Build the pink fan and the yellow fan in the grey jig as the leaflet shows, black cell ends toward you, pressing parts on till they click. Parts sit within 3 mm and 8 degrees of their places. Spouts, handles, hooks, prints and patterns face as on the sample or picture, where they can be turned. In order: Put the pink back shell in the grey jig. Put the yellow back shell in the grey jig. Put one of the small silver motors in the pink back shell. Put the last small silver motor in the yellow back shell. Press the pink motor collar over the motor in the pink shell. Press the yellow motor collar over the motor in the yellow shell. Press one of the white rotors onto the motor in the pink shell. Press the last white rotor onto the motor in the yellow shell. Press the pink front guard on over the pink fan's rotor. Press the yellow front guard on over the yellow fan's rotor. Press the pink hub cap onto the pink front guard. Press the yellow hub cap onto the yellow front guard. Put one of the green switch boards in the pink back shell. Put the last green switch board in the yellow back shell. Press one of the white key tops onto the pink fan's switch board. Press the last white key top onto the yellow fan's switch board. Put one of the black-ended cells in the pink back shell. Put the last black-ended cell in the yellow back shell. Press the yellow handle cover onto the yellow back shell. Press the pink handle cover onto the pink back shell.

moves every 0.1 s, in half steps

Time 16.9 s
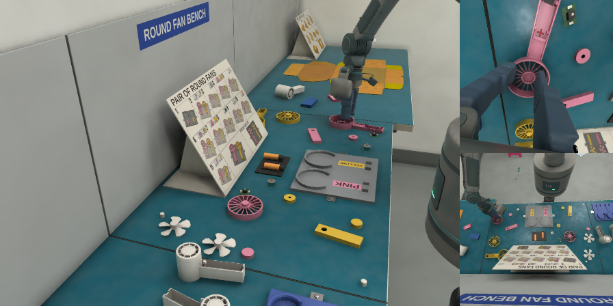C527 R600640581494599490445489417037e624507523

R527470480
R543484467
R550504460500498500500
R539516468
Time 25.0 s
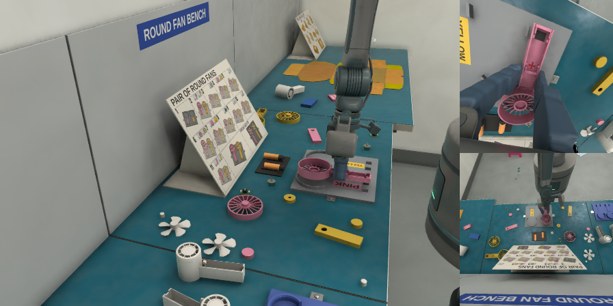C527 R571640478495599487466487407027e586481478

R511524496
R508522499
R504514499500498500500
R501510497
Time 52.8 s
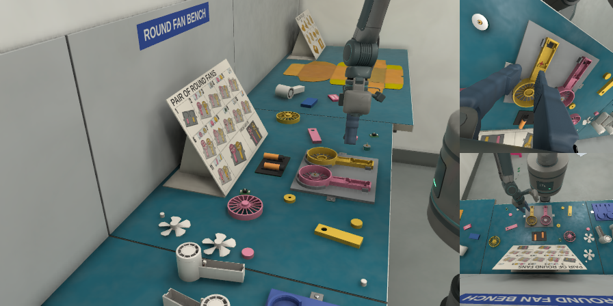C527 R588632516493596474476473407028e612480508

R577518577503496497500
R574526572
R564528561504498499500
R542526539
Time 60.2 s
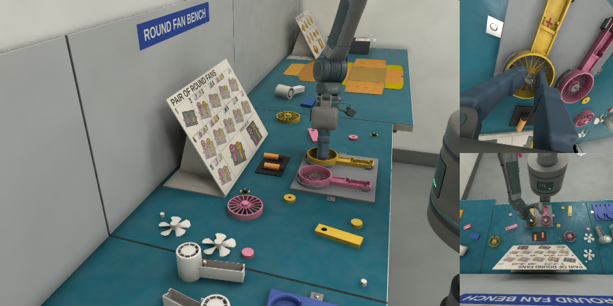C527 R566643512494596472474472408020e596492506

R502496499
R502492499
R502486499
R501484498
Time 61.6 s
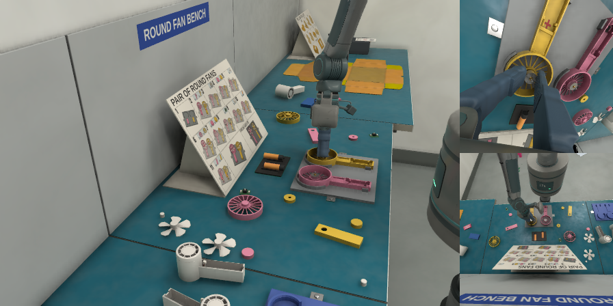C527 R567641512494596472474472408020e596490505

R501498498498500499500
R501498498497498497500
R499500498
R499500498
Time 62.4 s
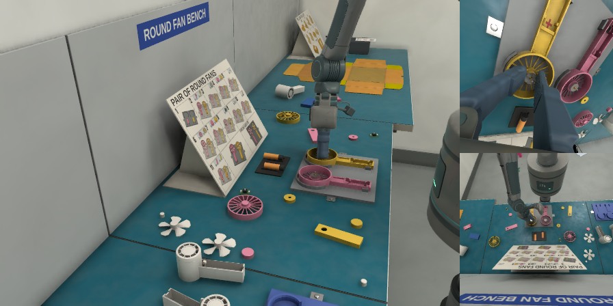C527 R566642512496596471474471408020e596492506

hold
hold
hold
R501498498500500500510
R501498498500500500505
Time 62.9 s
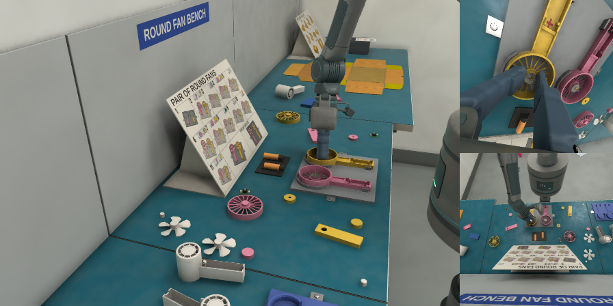C527 R566643512496596471474471408020e595492506

hold
hold
R502498499
R501492498
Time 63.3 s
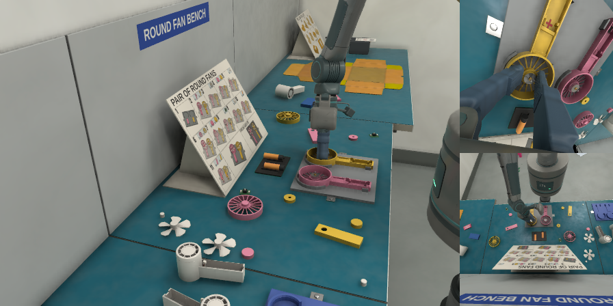C527 R566643512496596471474471408025e595492506

R501486498
R502474499
R504462501
R519456518504500501500
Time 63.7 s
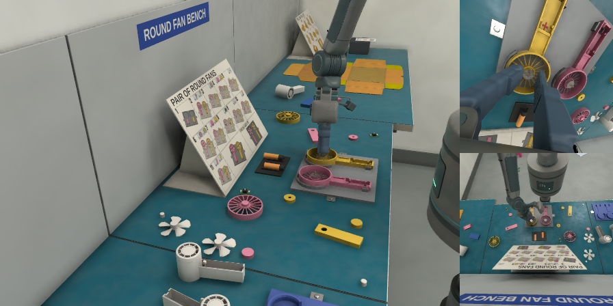C527 R567637513495596471474471408025e597489505

R537456540506500500512
R555468560508498498500
R564480572510498497500
R567492578512498499500
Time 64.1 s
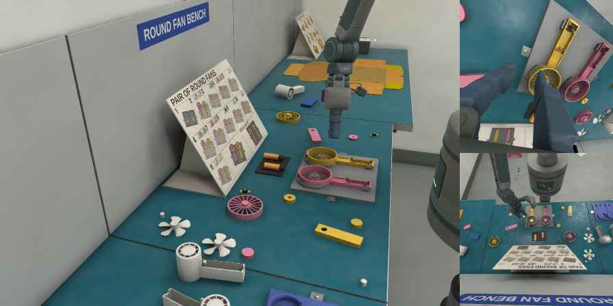C527 R578632526496597477475477406037e606483507

R569498577512498499500
R570506575512498497500
R568512576512498497500
R565522573510498498500
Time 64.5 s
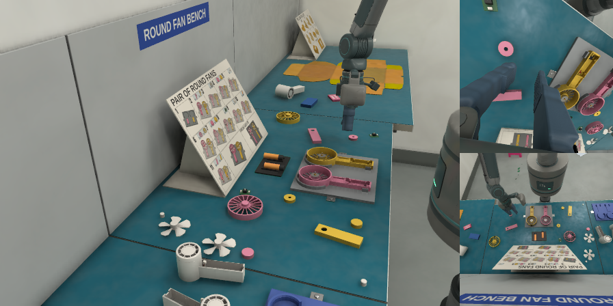C527 R593634543497599484476484404037e616484514

R561530566508498500500
R544530549
R527522527504500499500
R511512510
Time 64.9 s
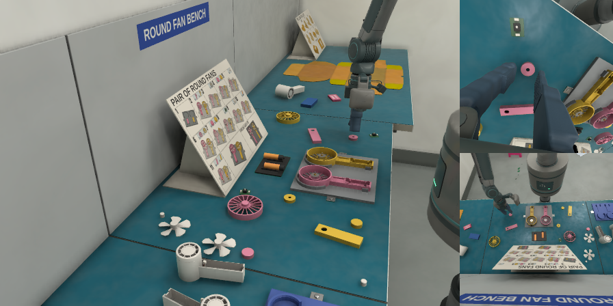C527 R601639552496599487477486404037e621489522

hold
hold
R500496498502500500500
hold
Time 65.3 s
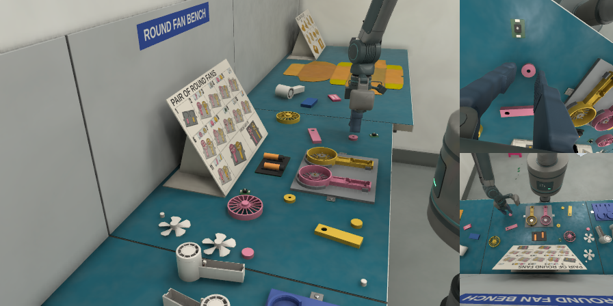C527 R601640552497599488477487403037e621489522

R501498498
hold
R501498498
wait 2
R499500496
R499510494
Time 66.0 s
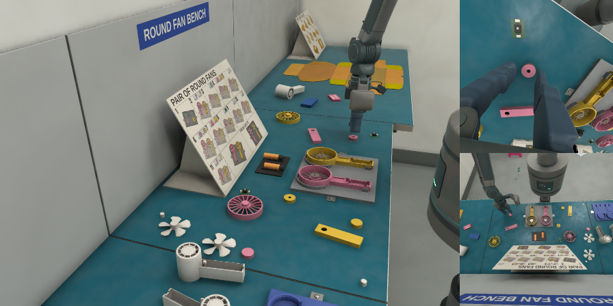C527 R601640552497599488477487403037e621489522

R498518492
R501522494
R501520494
R501518496
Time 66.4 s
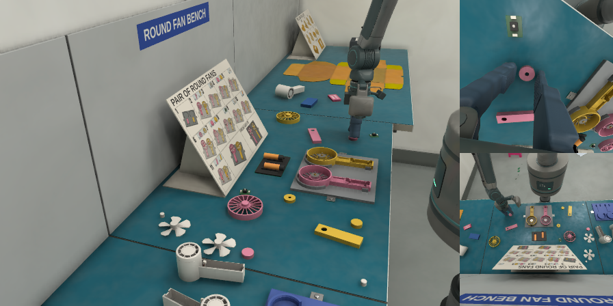C527 R601645551497599488477487404037e620493524

R500516498
R500512498
R501506498
hold
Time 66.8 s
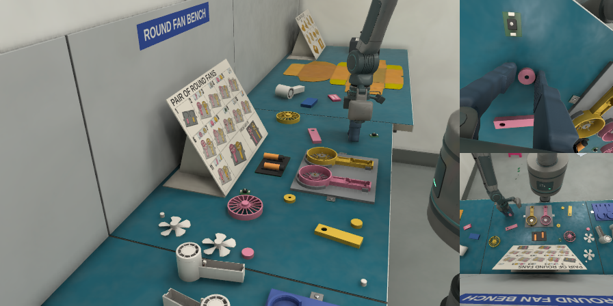C527 R600648551497599488477487403037e619495525

R501498498500500500496
hold
hold
hold
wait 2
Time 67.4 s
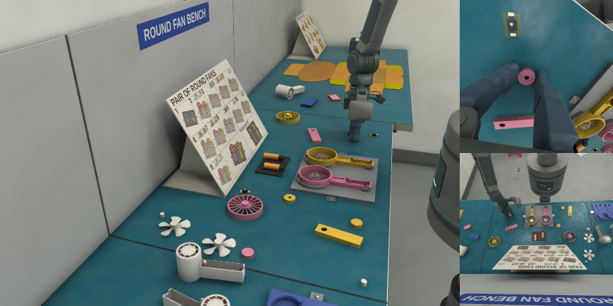C527 R600648551497599488477487403033e619495525

R500498498500500500489
hold
hold
hold
hold
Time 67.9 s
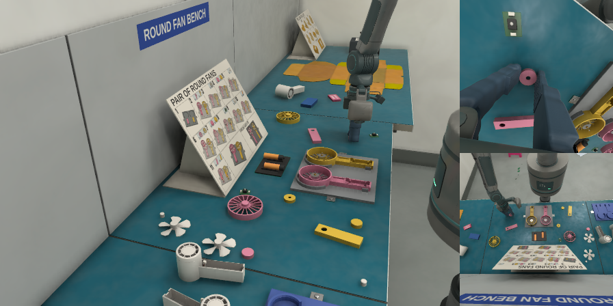C527 R600648551497599487477487404029e619495525

R501498498502500500490
hold
R501498498500500500500
hold
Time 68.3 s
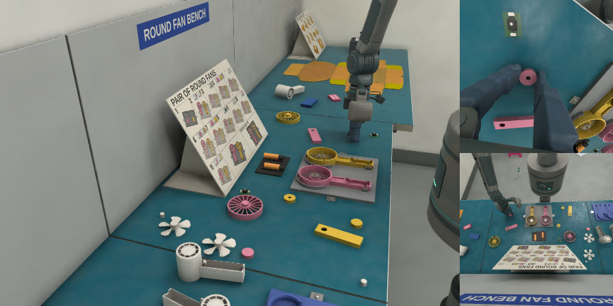C527 R600648551497599488477488403029e619495525

hold
R500496498
R500490498
R499474494
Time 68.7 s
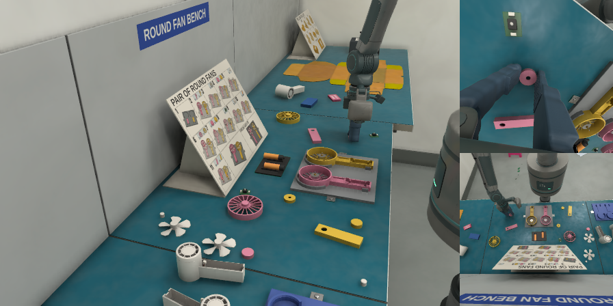C527 R600647551497599488477487404029e619495525

R492450483500498500500
R480434466500496500500
R464436441500494500500
R452448420500494500500
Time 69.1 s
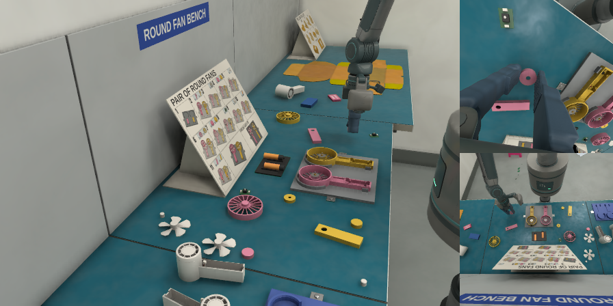C527 R596636544498599488479488403029e618485517

R445460411498492500500
R441470408498492500500
R441478407496492501500
R442484404498492500500
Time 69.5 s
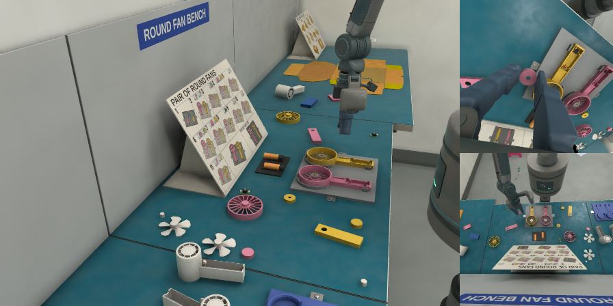C527 R584630526499599488485488402029e610478504

R441490406498490500500
R441494405498490502500
R439500404496492502500
R439506405498492500500
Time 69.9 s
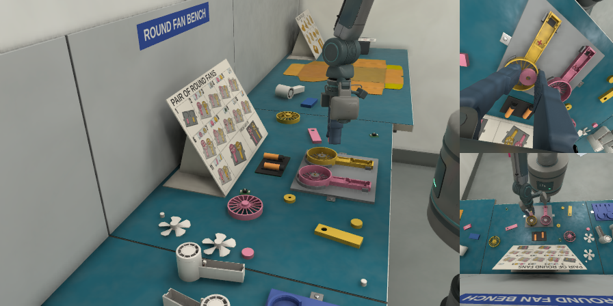C527 R572629506500599487491487401029e600476492

R440512407498492500500
R444518410498490502500
R448528419498492502500
R460534437498494502500
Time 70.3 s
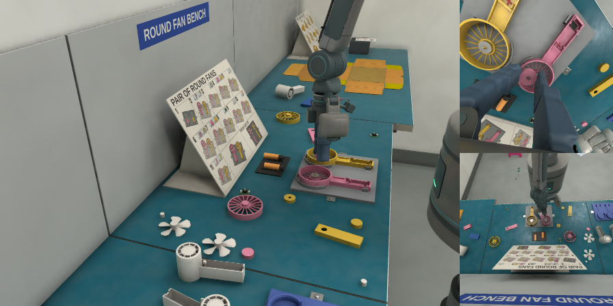C527 R560633488501599487498487401029e589479481

R477530466
R492518488
hold
hold
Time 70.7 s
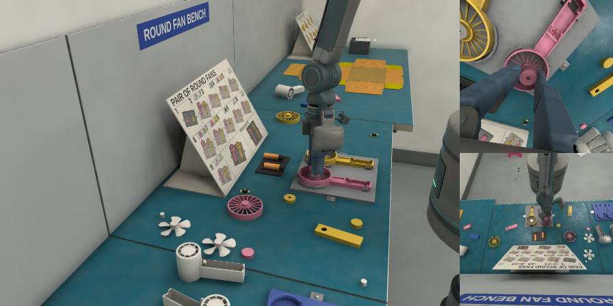C527 R557637483500599486499486401029e585483479

R502498500500500500500
hold
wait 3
R502504502
R504512502500500498500
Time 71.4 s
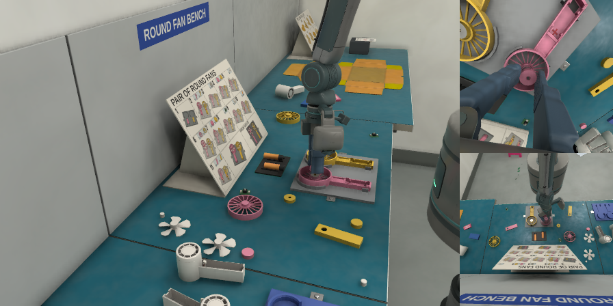C527 R557638483500599486499486401029e585483479

R504516502
R502516500
R502512500
R502510498
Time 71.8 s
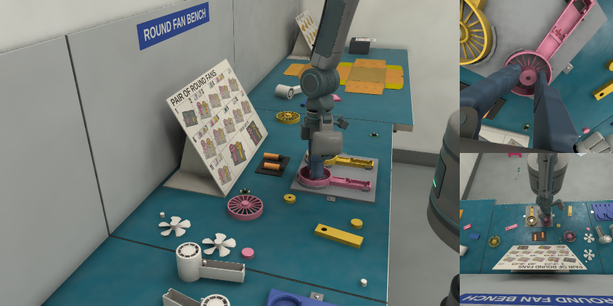C527 R557641483502599486499486401029e582486481

R502508500
R502506500
R502506500
R502508500
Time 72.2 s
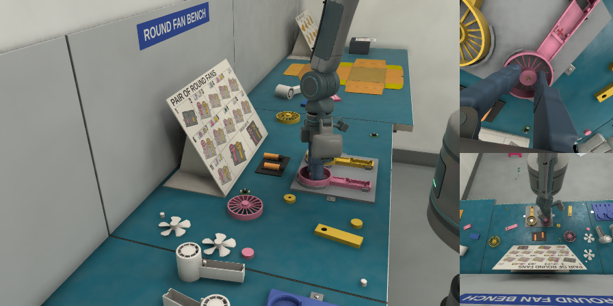C527 R557643483501599486499486401029e582487481

R502512498
R502518498
R502522500
R502524500
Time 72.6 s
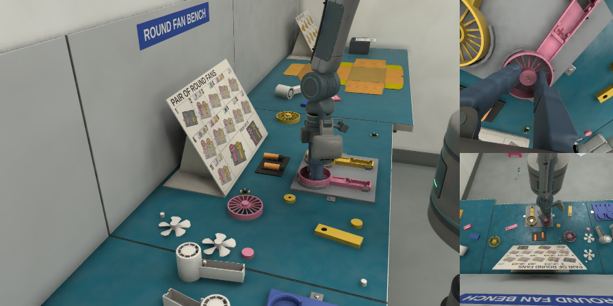C527 R557643483501599487499487401029e581488481

hold
hold
R502512500
R502502500
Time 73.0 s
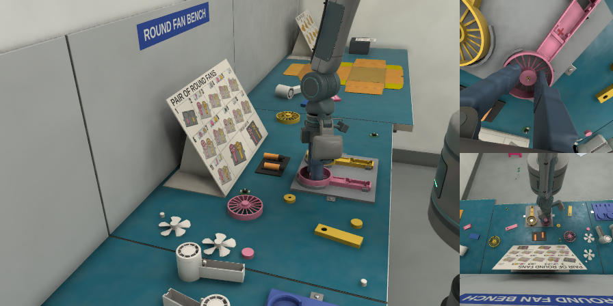C527 R557643483501599487499487401029e581488481

R502500500
hold
hold
R504496500
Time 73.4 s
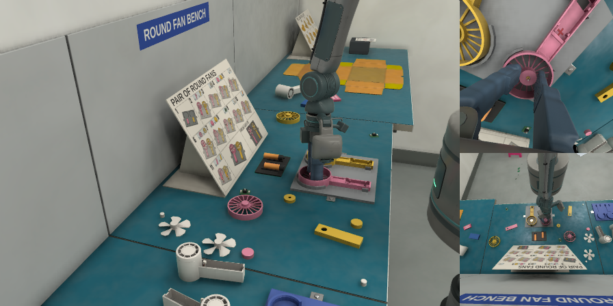C527 R557643483501599486499486401029e581488481

hold
R502498500
hold
hold
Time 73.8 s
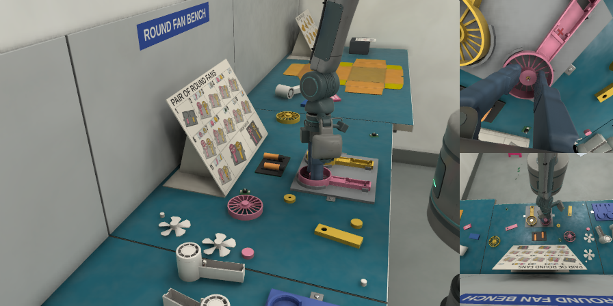C527 R557643483501599486499486401029e581488481

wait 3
R502496500500500500510
R502496500500500500504
hold
hold
R502498500
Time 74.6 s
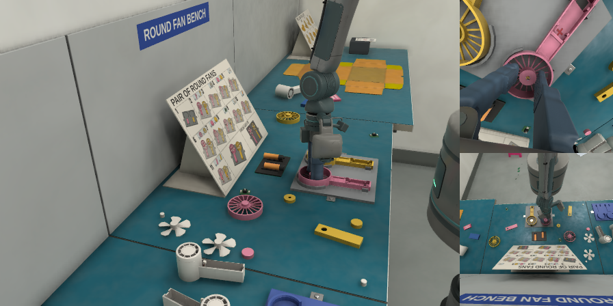C527 R557643483502599486499486401033e582487481

R502494500
R502486498
R500472498500498500500
R496460490500492500500
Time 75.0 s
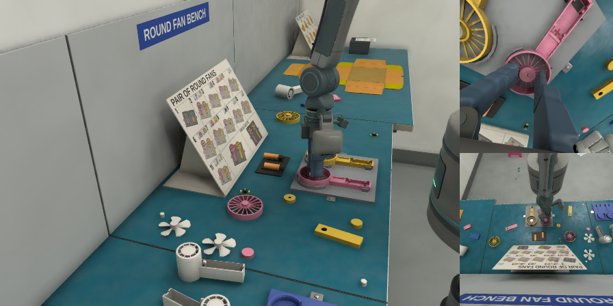C527 R557640483502599486499486401033e583485480

R476460470500470502500
R453472445502448502504
R432494428502434502500
R426512422502434502500
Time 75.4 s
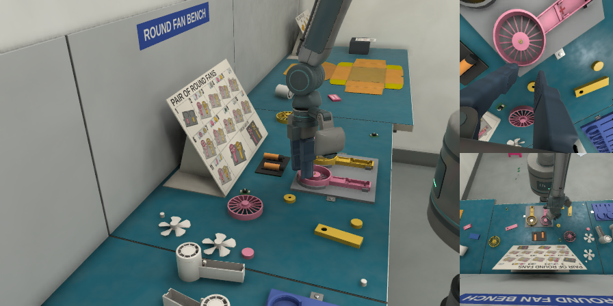C527 R546635471505599488537487408037e581483470

R439522435499454502500
R462524455500476500500
R484514479499492502500
R496504495499498502500
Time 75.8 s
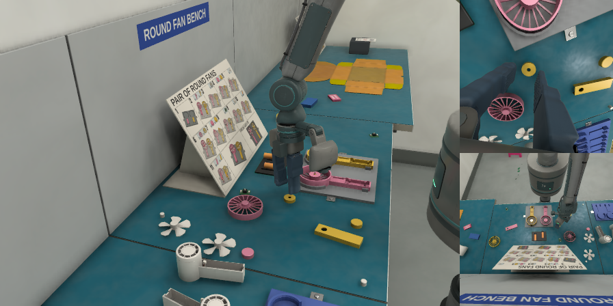C527 R538640463507599490552487416037e574489462

hold
R502498501
hold
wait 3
R503498502
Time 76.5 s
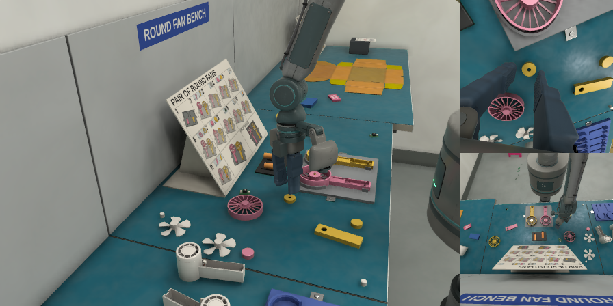C527 R538640463507599489552487415037e574489463

hold
R503496502
hold
hold
R502498501
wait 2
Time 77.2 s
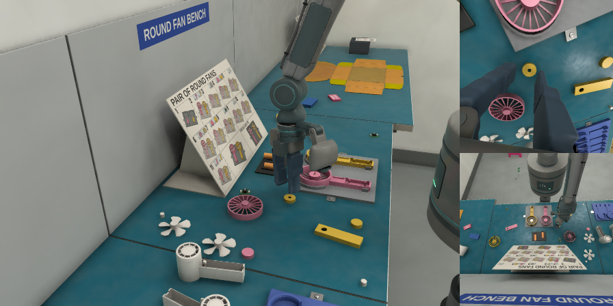C527 R538640464507599489552487415037e574489463

hold
R503500499
R504510498
R505518496
R505522496
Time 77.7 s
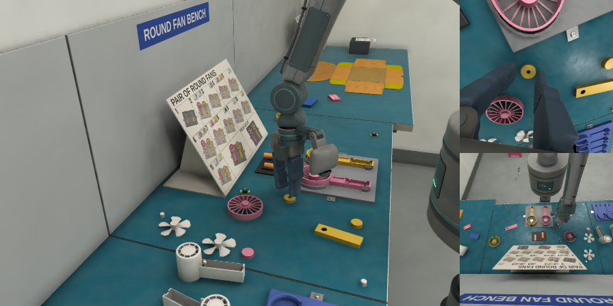C527 R539642463507599489552487415037e573490463

R504522498
R506520499
R503516499
R502512501
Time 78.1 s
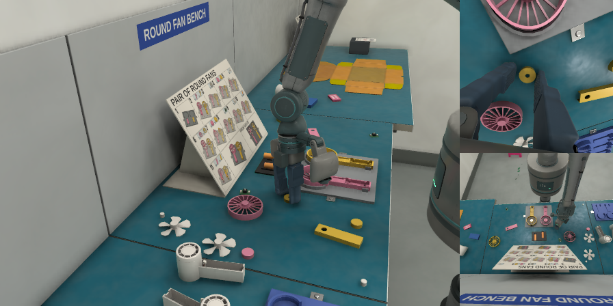C527 R539647463507599489552487415037e571494463

R502508501
hold
R503498499500500500496
hold
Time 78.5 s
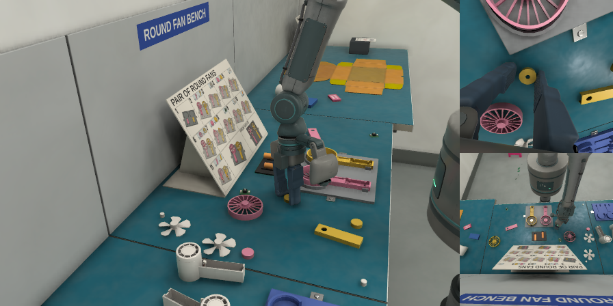C527 R539648463507599490552488415035e570495463

R503500499
hold
hold
hold
R503498502500500500489
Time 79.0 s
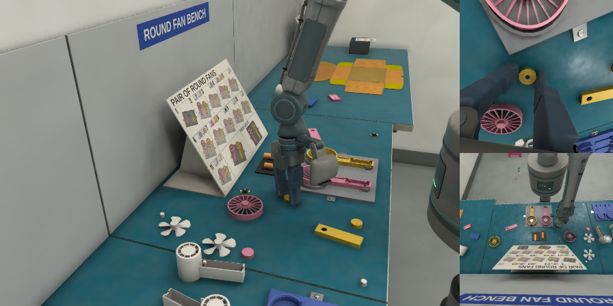C527 R539648463507599490552488415033e570495463

hold
hold
hold
hold
R503498499499500502490
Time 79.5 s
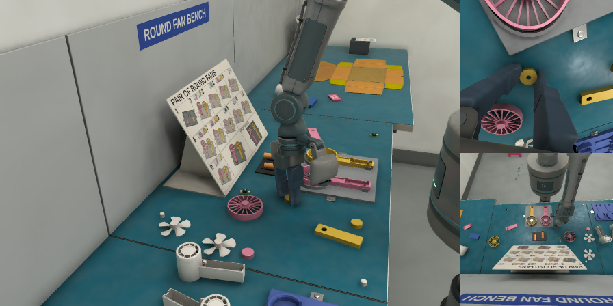C527 R539648463507599490552488415028e570495463

hold
hold
hold
R502494501
R502488501
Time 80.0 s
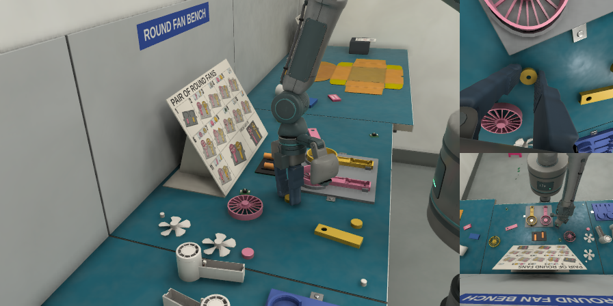C527 R539648463506599489552488415028e571495463

R505466508
R513438517
R528426539
R544432562
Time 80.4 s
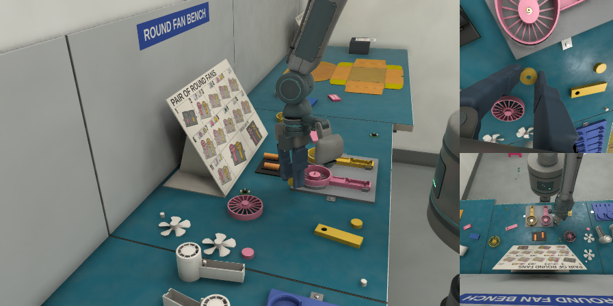C527 R543636468506599489552488415028e577486465

R553448582499502497500
R556464591
R557478594499502497500
R559488595501502498500
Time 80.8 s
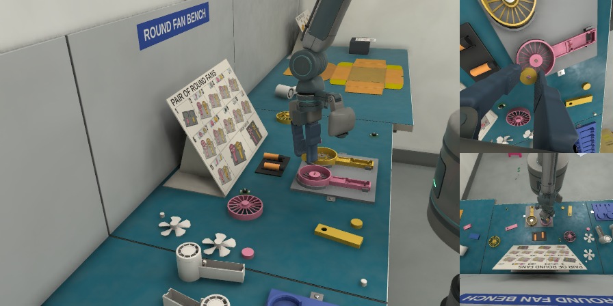C527 R554629487507599488551486415028e587479476

R561498596501504498500
R562508595
R557522589501502498500
R548536576
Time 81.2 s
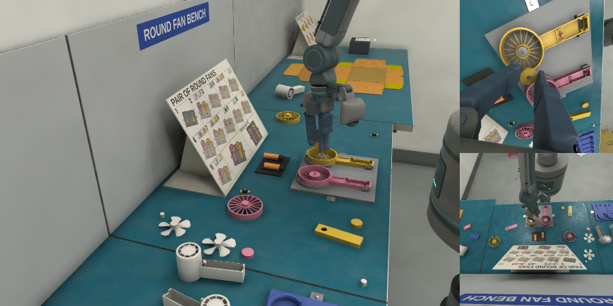C527 R565631504507599487549486414028e594480490

R534538552
R518530524
R506516506
hold
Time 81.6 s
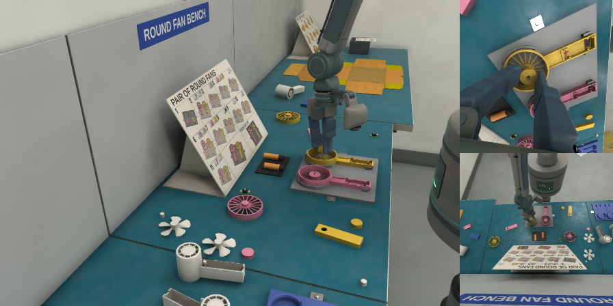C527 R569638512507599488549486414028e594485497

R498500499500502500500
hold
R501498498
hold
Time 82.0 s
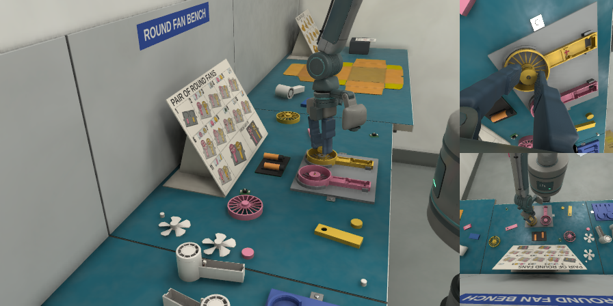C527 R569638512507599487548486414028e593485497

hold
hold
R500504500
R500510500501500498500
R501514498
